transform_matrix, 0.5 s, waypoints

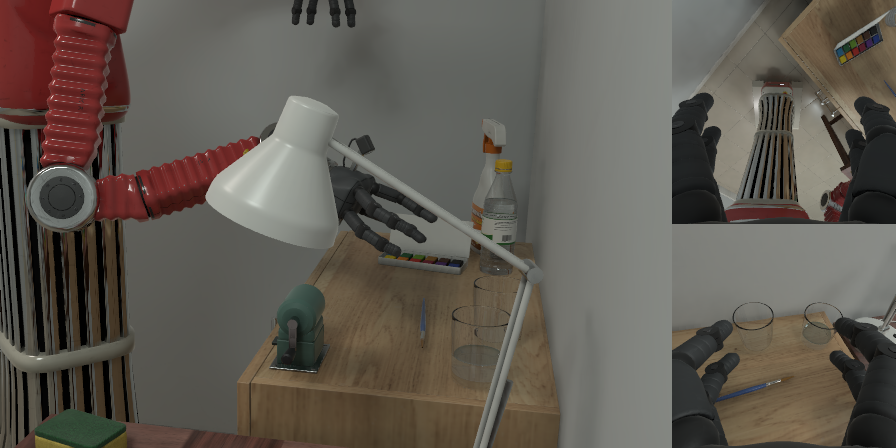R 339 -602 169, 45 -79 -41, -85 -52 8, 95, tips 18 -56 147, 18 56 146, -18 56 147, -18 -56 147. L 544 -53 458, 0 0 -100, 0 -100 0, 126, tips 18 74 147, 18 -74 147, -18 -74 147, -18 74 147. Camera -425 -1501 487, 55 79 -25, 82 -57 2
right matrix: 0.276 -0.850 0.450 0.339 -0.313 -0.522 -0.794 -0.602 0.909 0.078 -0.410 0.169; gripper: 0.095; thumb: 0.018 -0.056 0.147; index: 0.018 0.056 0.146; middle: -0.018 0.056 0.147; ring: -0.018 -0.056 0.147
left matrix: 1.000 0.001 -0.001 0.544 0.001 -1.000 0.000 -0.053 -0.001 0.000 -1.000 0.458; gripper: 0.126; thumb: 0.018 0.074 0.147; index: 0.018 -0.074 0.147; middle: -0.018 -0.074 0.147; ring: -0.018 0.074 0.147

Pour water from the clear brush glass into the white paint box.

right matrix: 0.098 -0.980 0.174 0.319 -0.484 -0.200 -0.852 -0.683 0.869 0.000 -0.494 0.149; gripper: 0.096
